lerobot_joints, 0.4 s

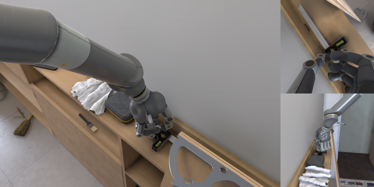R joints -80 40 14 98 -63 36 -111, 131 672 50, 27 36 -89, -51 -74 -45, 0, tips 0 0 176, 30 14 132, 0 15 132, -30 14 132. Torso joints 852. Camera 433 315 683, -54 45 -71, 64 77 0
{"j1.pos": -79.6, "j2.pos": 40.5, "j3.pos": 14.3, "j4.pos": 97.9, "j5.pos": -63.1, "j6.pos": 36.0, "j7.pos": -111.0, "grip.pos": 0, "thumb_x.pos": 0.0, "thumb_y.pos": 0.5, "thumb_z.pos": 175.6, "index_x.pos": 30.3, "index_y.pos": 14.3, "index_z.pos": 132.5, "middle_x.pos": 0.0, "middle_y.pos": 14.8, "middle_z.pos": 132.2, "ring_x.pos": -30.3, "ring_y.pos": 14.4, "ring_z.pos": 132.3, "t1.pos": 851.9}

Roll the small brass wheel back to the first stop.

{"j1.pos": -80.8, "j2.pos": 39.2, "j3.pos": 12.0, "j4.pos": 101.7, "j5.pos": -66.4, "j6.pos": 31.2, "j7.pos": -106.4, "grip.pos": 0, "thumb_x.pos": 0.0, "thumb_y.pos": 0.6, "thumb_z.pos": 175.4, "index_x.pos": 30.3, "index_y.pos": 13.8, "index_z.pos": 132.1, "middle_x.pos": 0.0, "middle_y.pos": 14.6, "middle_z.pos": 132.0, "ring_x.pos": -30.3, "ring_y.pos": 14.1, "ring_z.pos": 133.1, "t1.pos": 851.9}
